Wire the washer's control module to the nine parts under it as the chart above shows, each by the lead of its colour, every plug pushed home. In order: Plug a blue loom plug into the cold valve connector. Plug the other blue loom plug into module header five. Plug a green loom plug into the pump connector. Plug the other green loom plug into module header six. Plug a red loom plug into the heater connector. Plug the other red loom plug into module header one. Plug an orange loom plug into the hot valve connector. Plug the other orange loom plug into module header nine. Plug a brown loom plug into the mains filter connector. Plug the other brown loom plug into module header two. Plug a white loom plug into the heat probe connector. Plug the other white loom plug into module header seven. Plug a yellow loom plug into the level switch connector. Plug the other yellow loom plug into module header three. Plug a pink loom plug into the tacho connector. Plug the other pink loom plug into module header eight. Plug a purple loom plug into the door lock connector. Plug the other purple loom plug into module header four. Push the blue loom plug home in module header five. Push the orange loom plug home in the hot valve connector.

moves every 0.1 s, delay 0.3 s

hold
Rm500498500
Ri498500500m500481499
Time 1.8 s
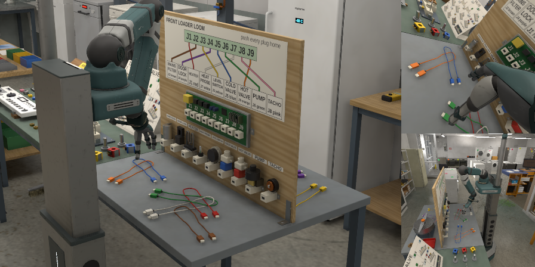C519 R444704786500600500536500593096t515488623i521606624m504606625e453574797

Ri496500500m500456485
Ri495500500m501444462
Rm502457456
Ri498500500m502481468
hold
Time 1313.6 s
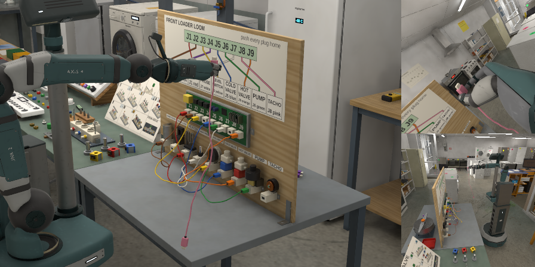C519 R506594662545518587588504454005t516533624i516560625m507545562e377588591

B449502467
B451502469
B454501472
R500500500 B458501474
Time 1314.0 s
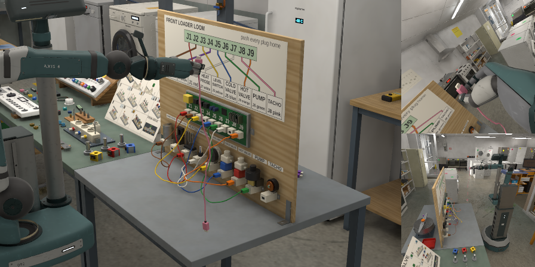C519 R494594666556518581582504442005t516533624i516560625m507545562e359588611

B461501475
B465501477
R500500500 B468501480
B471501483
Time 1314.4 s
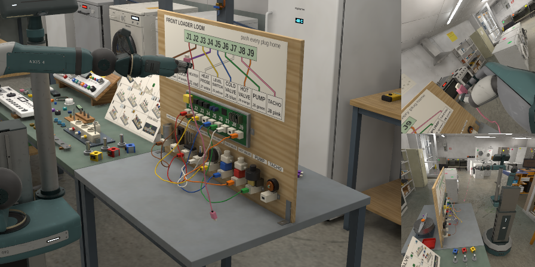C519 R487594670562518576577504436005t516533624i516560625m507545562e346588628

B475500486
R500500500 B479500489
B483500489
B486500490
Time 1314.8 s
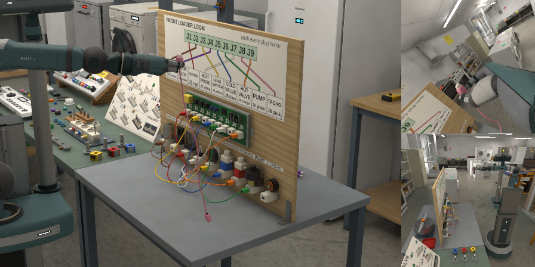C519 R481594673568518571572505431005t516533624i516560625m507545562e337588641

B490500493
B494500495
hold
hold
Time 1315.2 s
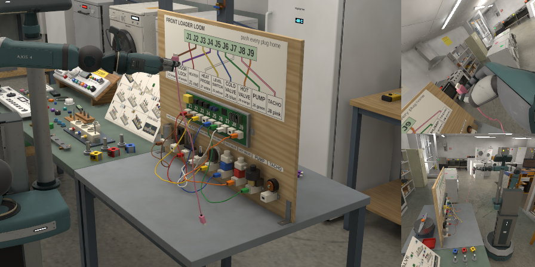C519 R478594676570518569570504429005t516533624i516560625m507545562e333588649

hold
hold
hold
B500500500
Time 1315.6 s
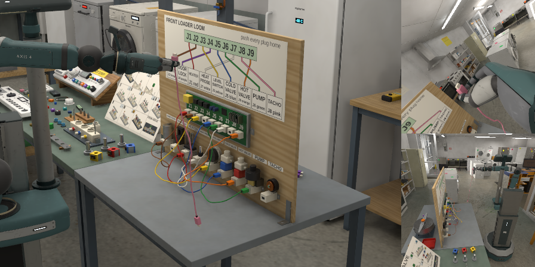C519 R478594676570518569569505428005t516533624i516560625m507545562e333588650

hold
hold
hold
hold
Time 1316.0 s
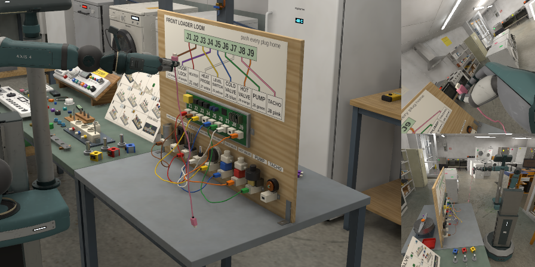C519 R478594676570518569569505428005t516533624i516560625m507545562e333588650

hold
hold
hold
hold
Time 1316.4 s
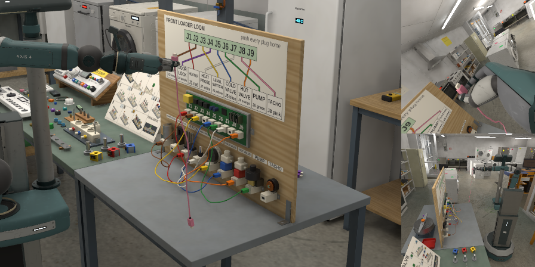C519 R478594676570518569569505428005t516533624i516560625m507545562e333588650

hold
hold
hold
hold
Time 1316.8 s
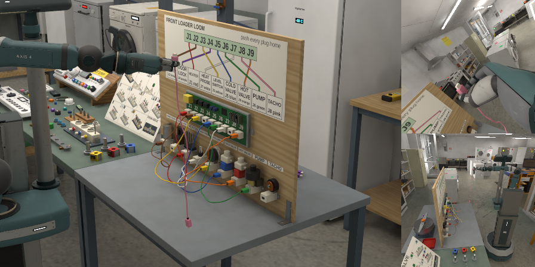C519 R478594676570518569569505428005t516533624i516560625m507545562e333588650

hold
hold
hold
hold
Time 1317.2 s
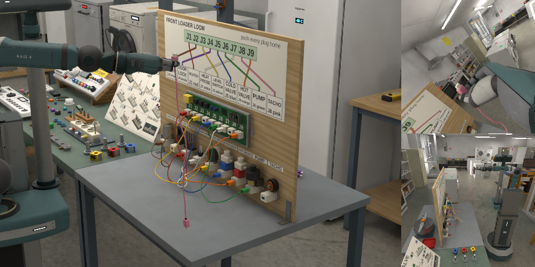C519 R478594676570518569569505428005t516533624i516560625m507545562e333588650

hold
hold
hold
hold
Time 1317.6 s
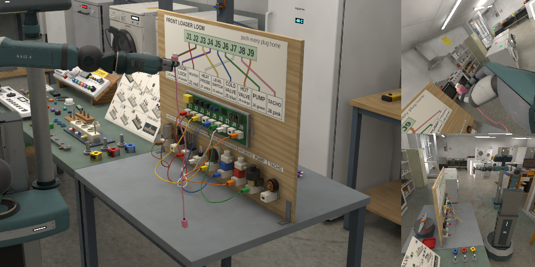C519 R478594676570518569569505428005t516533624i516560625m507545562e333588650

hold
hold
hold
hold
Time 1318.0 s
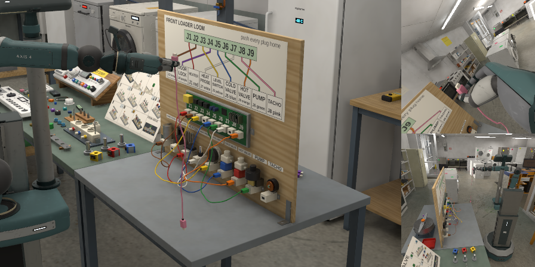C519 R478594676570518569569505428005t516533624i516560625m507545562e333588650

hold
hold
hold
hold
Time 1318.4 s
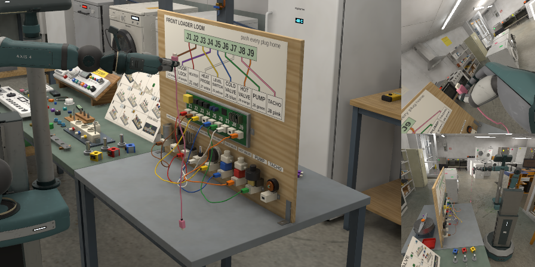C519 R478594676570518569569505428005t516533624i516560625m507545562e333588650

B499500498
B495500491
B489500478
B482501464
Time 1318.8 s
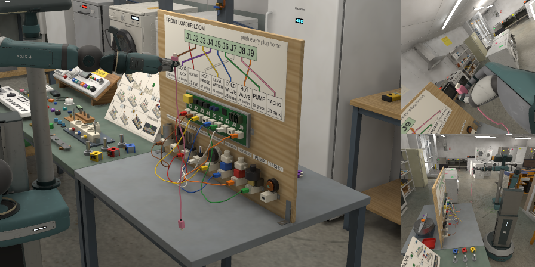C519 R478594676570518569569505428005t516533624i516560625m507545562e333588650

R499500500 B476501453
B470501444
B466502437
R500499500 B464502429
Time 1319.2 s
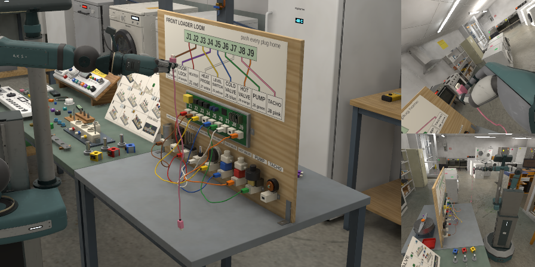C519 R477594671574518564565505424005t516533624i516560625m507545562e330588655

B463503426
R500500499 B462503426
R500500499500500500500 B463502429
B466502436
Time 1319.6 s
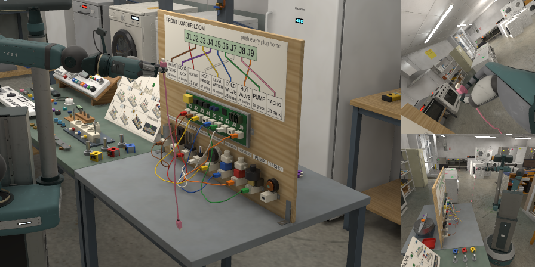C519 R470594659585518549549504413005t516533624i516560625m507545562e323588670

B471502441
B476501451
R500500500 B481501464
B488501476
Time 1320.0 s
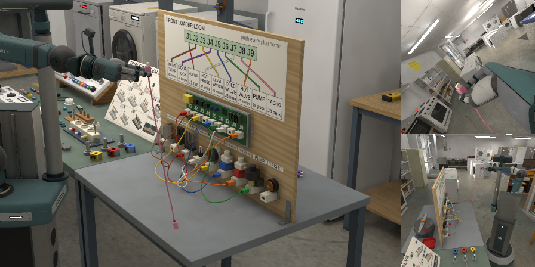C519 R459594645595518527526504404005t516533624i516560625m507545562e320588689

B494501489
R500501499 B493500502
B482500511
R501499503 B467500520
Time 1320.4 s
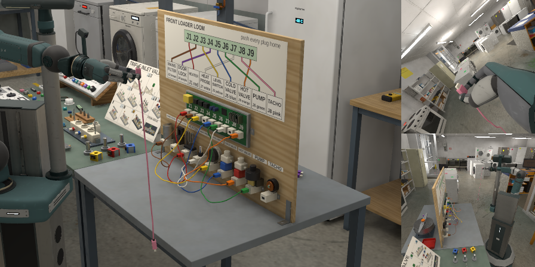C519 R454594641597518518517504402005t516533624i516560625m507545562e319588699

B454499528
R500499503 B446498536
R500500502 B441498538
B440498537
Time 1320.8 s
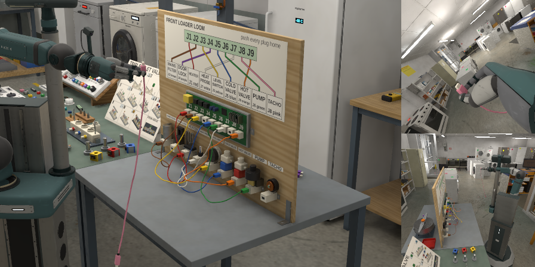C519 R458594654596518521521505402005t516533624i516560625m507545562e321588707

R499500501500500500500 B443498535
B450498531
B459499525
B471499517
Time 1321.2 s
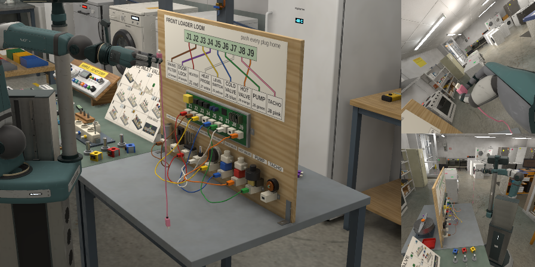C519 R466594694593518532532504405005t516533624i516560625m507545562e324588730

R500500497 B486500509
hold
R500500496
hold
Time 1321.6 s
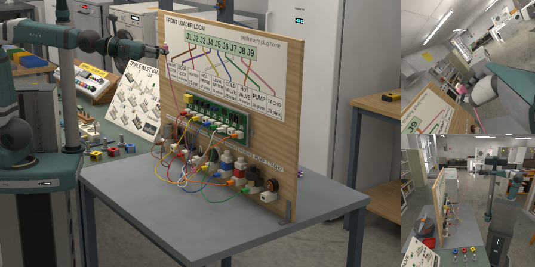C519 R469594718591518538538504407005t516533624i516560625m507545562e324588747

hold
hold
hold
hold
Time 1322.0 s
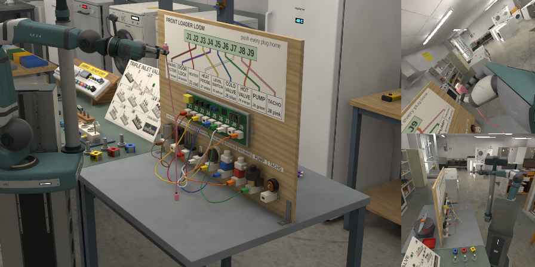C519 R469594718591518538538505408005t516533624i516560625m507545562e324588748

hold
hold
hold
hold
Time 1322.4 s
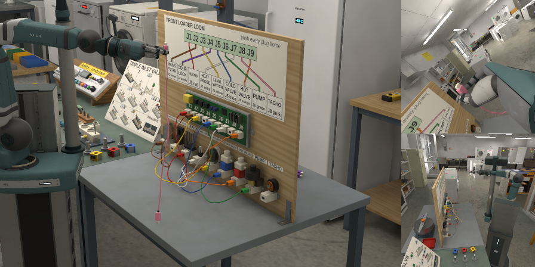C519 R469594718591518538538505408005t516533624i516560625m507545562e324588748

hold
hold
hold
hold
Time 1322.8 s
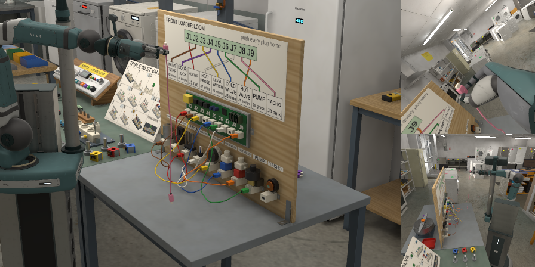C519 R469594718591518538538505408005t516533624i516560625m507545562e324588748

hold
hold
hold
hold
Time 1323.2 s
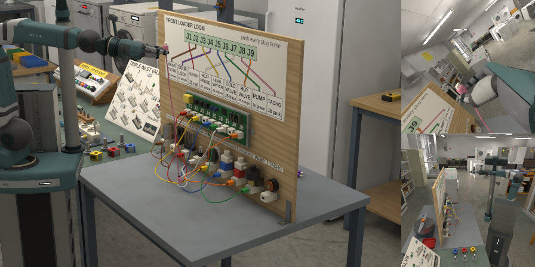C519 R469594718591518538538505408005t516533624i516560625m507545562e324588748

hold
hold
hold
hold
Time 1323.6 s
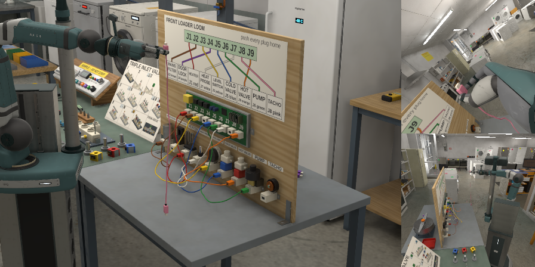C519 R469594718591518538538505408005t516533624i516560625m507545562e324588748

hold
hold
hold
hold
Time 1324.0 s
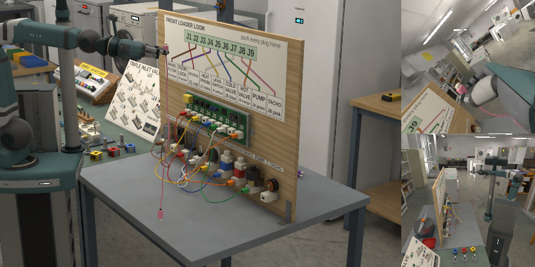C519 R469594718591518538538505408005t516533624i516560625m507545562e324588748

hold
hold
hold
hold
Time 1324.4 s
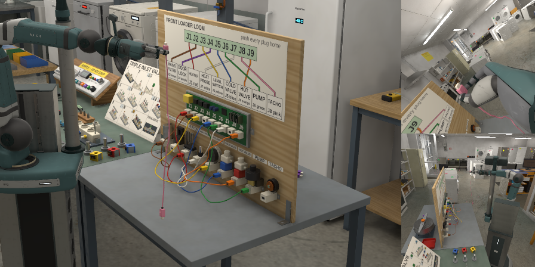C519 R469594718591518538538505408005t516533624i516560625m507545562e324588748

hold
hold
hold
hold
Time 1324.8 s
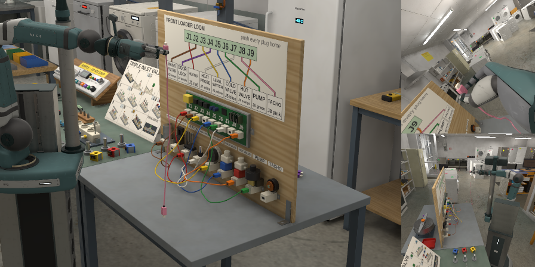C519 R469594718591518538538505408005t516533624i516560625m507545562e324588748

hold
hold
hold
hold
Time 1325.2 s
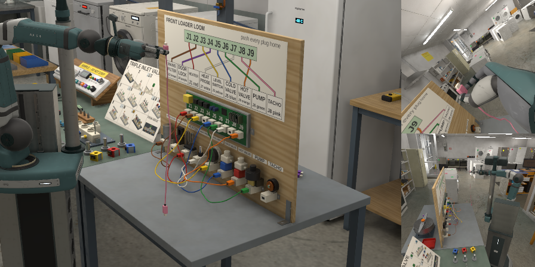C519 R469594718591518538538505408005t516533624i516560625m507545562e324588748

hold
hold
hold
hold
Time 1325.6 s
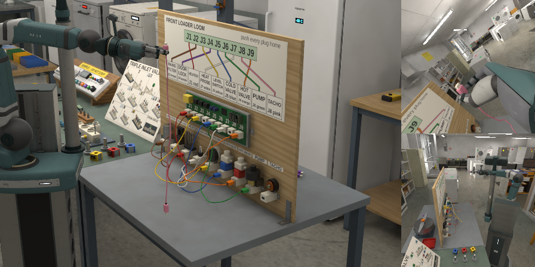C519 R469594718591518538538505408005t516533624i516560625m507545562e324588748

hold
hold
hold
hold
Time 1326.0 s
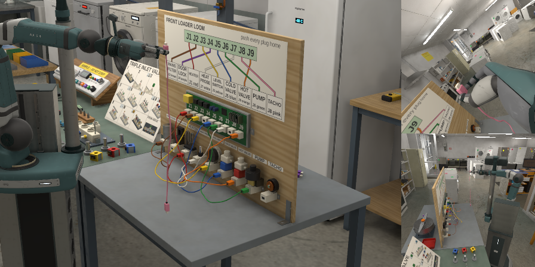C519 R469594718591518538538505408005t516533624i516560625m507545562e324588748

hold
hold
hold
hold
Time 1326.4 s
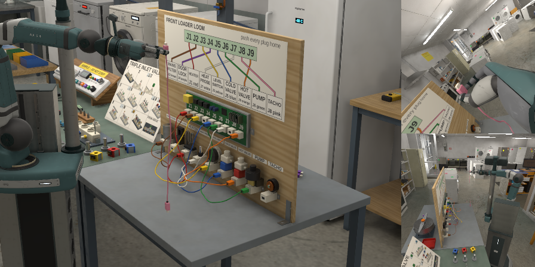C519 R469594718591518538538505408005t516533624i516560625m507545562e324588748

hold
hold
hold
hold
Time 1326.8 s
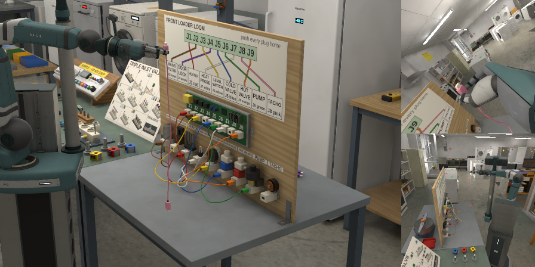C519 R469594718591518538538505408005t516533624i516560625m507545562e324588748

hold
hold
hold
hold
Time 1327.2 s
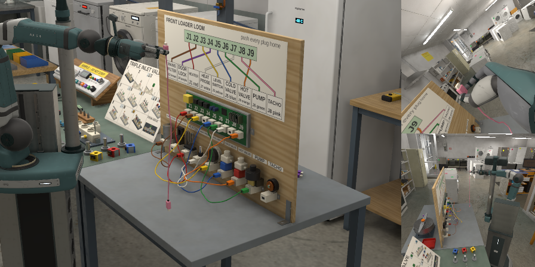C519 R469594718591518538538505408005t516533624i516560625m507545562e324588748

hold
hold
hold
hold
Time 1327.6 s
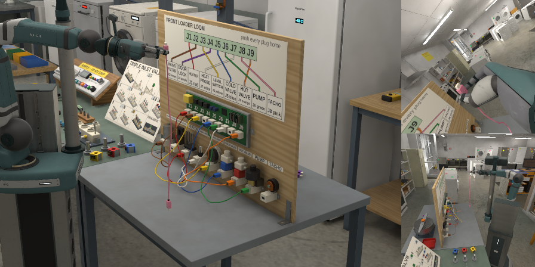C519 R469594718591518538538505408005t516533624i516560625m507545562e324588748

hold
hold
hold
hold
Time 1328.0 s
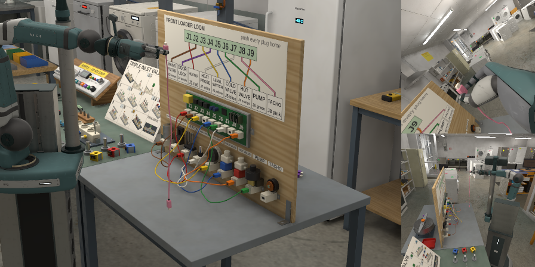C519 R469594718591518538538505408005t516533624i516560625m507545562e324588748

hold
hold
hold
hold
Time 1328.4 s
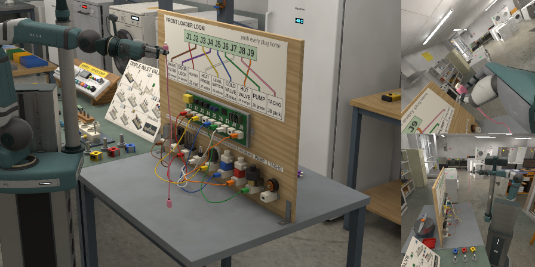C519 R469594718591518538538505408005t516533624i516560625m507545562e324588748

hold
hold
hold
hold
hold
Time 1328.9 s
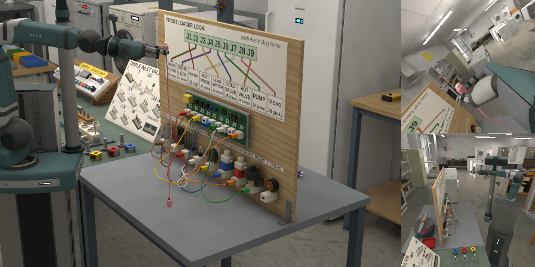C519 R469594718591518538538505408005t516533624i516560625m507545562e324588748

hold
R502500500
R504500500
R508500500
R511500500
R514501500500499500500
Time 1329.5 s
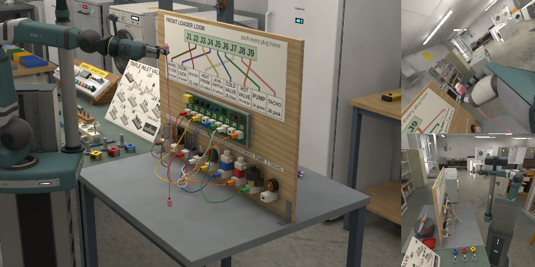C519 R469595718591518538538505408005t516533624i516560625m507545562e325588748

R516501501
R518500501500499500500
R518501500
R517501500500499499500
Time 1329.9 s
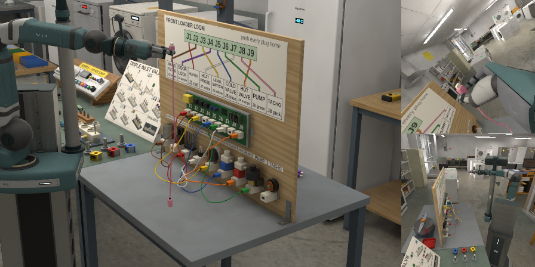C519 R475595718590519539539505408005t516533624i516560625m507545562e329587746

R517501501
R517506501500499500500
R517511501
R517518500
